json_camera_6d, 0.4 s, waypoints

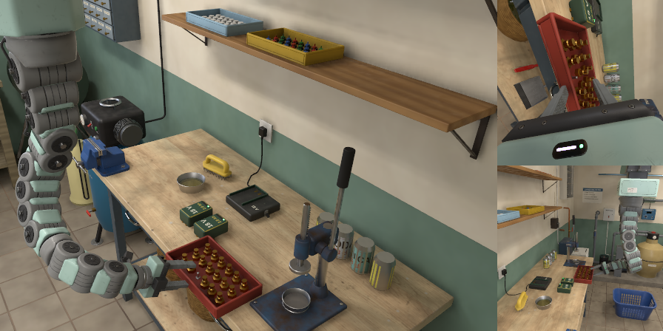R -187 331 1384, 71 12 70, 37 -90 -22, 58. Base. Camera 1906, 3 -87 -49
{"arm": {"position": [-0.187, 0.331, 1.384], "rotation": [-0.604, -0.411, 0.683, 0.366, -0.904, -0.221], "gripper": 0.058}, "base": [0.000, 0.000, 0.000]}

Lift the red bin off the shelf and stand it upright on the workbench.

{"arm": {"position": [-0.157, 0.322, 1.403], "rotation": [-0.598, -0.409, 0.689, 0.497, -0.864, -0.081], "gripper": 0.058}, "base": [0.000, 0.000, 0.000]}
